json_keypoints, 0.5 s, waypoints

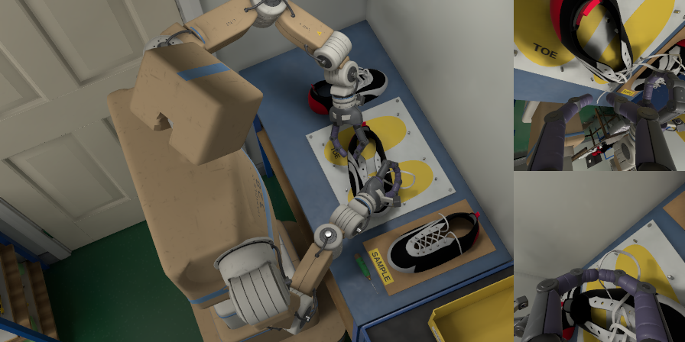R 479 -11 111, 85 41 -34, -4 -58 -81, 0, tips 0 -8 130, 0 5 132. L 383 89 118, -15 -55 -82, 63 -69 35, 20, tips 0 19 146, 0 -18 147. Base. Camera 51 -580 1660, 5 43 -90, 92 -37 -12
{"right": {"points": [378.0, -60.4, 151.8, 479.8, -4.9, 119.4, 479.0, -16.5, 103.2], "thumb": [0.0, -8.3, 130.5], "index": [0.0, 4.8, 131.7]}, "left": {"points": [400.5, 154.8, 217.0, 395.1, 75.0, 125.4, 370.0, 102.4, 111.5], "thumb": [0.0, 18.6, 146.0], "index": [0.0, -17.7, 146.5]}, "base": [0.0, 0.0, 0.000]}

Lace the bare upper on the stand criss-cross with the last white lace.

{"right": {"points": [369.7, -52.7, 149.3, 474.7, -2.8, 118.0, 473.1, -13.8, 101.4], "thumb": [0.0, -5.1, 128.5], "index": [0.0, -1.1, 127.8]}, "left": {"points": [400.6, 155.1, 216.8, 395.3, 75.0, 125.4, 370.0, 102.8, 111.4], "thumb": [0.0, 18.8, 146.1], "index": [0.0, -18.1, 146.7]}}
